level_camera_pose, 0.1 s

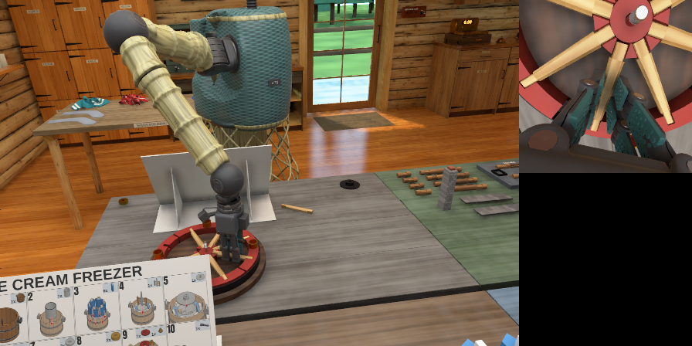R -107 640 836, -2 100 1, 28 0 96, 15. Base. Camera 696, -2 43 90, 100 5 0
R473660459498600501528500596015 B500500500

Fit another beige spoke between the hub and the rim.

R473661459499600500528500596010
